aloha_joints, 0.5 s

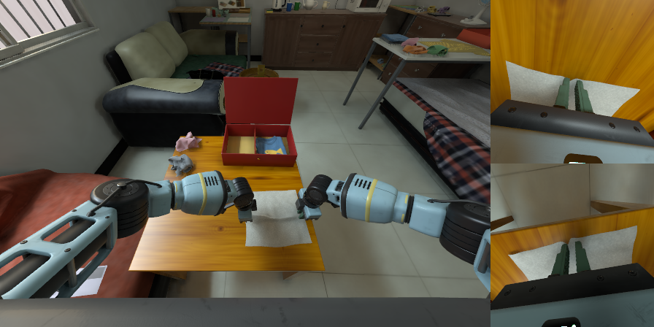R joints 90 39 -95 83 68 -61 -44, 498 -238 554, 0 5 -100, -100 -6 0, 13. L joints 95 7 -104 68 71 -59 -17, 491 -9 554, 1 -11 -99, 100 7 0, 12. Torso joints 330. Base. Head 0 50. Camera 215 0 1226, 64 0 -77, 0 -100 0
[1.650, 0.115, -1.822, 1.190, 1.234, -1.025, -0.301, 0.11, 1.569, 0.684, -1.658, 1.453, 1.185, -1.062, -0.761, 0.12, 0.330, 0.000, 0.000, 0.000, -0.001, 0.872]

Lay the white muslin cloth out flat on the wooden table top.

[1.646, 0.108, -1.824, 1.175, 1.237, -1.029, -0.308, 0.07, 1.567, 0.681, -1.659, 1.447, 1.183, -1.059, -0.762, 0.07, 0.330, 0.000, 0.000, 0.000, -0.001, 0.872]
